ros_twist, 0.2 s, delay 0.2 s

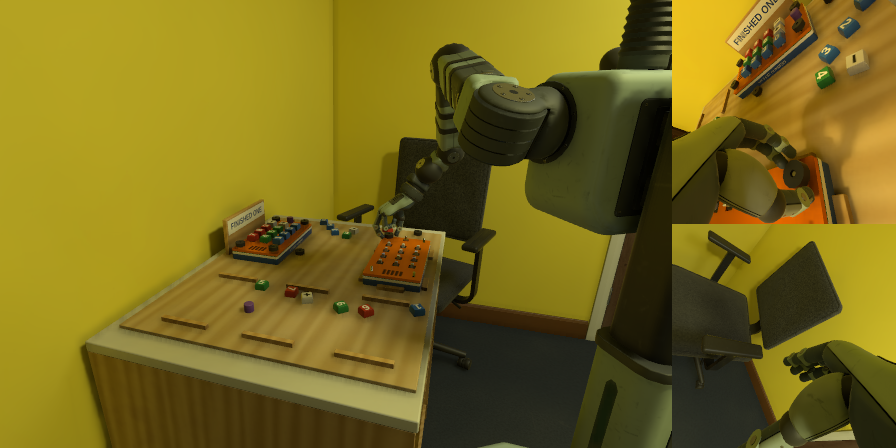R 460 -249 245, 0 0 -100, 100 -10 0, 81, tips 13 -10 103, 18 89 104, 3 90 105, -11 90 102. L 490 217 54, 2 -1 -100, -5 -100 1, 30, tips 12 -18 104, 20 -61 105, 5 -60 105, -8 -33 55. Base. Camera -449 585 433, 92 -21 -33, -23 -97 0

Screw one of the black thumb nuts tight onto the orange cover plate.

right_twist: {linear: {x: 0.000, y: 0.000, z: 0.000}, angular: {x: 0.00, y: 0.00, z: 0.00}}
right_gripper: {position: 0.081}
right_thumb: {thumb_x: 0.000, thumb_y: 0.000, thumb_z: 0.000}
right_index: {index_x: 0.000, index_y: 0.000, index_z: 0.000}
right_middle: {middle_x: 0.000, middle_y: 0.000, middle_z: 0.000}
right_ring: {ring_x: 0.000, ring_y: 0.000, ring_z: 0.000}
left_twist: {linear: {x: -0.003, y: -0.002, z: 0.000}, angular: {x: -0.02, y: 0.00, z: 0.04}}
left_gripper: {position: 0.030}
left_thumb: {thumb_x: 0.000, thumb_y: 0.000, thumb_z: 0.000}
left_index: {index_x: 0.000, index_y: 0.000, index_z: 0.000}
left_middle: {middle_x: 0.000, middle_y: 0.000, middle_z: 0.000}
left_ring: {ring_x: 0.000, ring_y: 0.000, ring_z: 0.000}
cmd_vel: {linear: {x: 0.000, y: 0.000}, angular: {z: 0.00}}
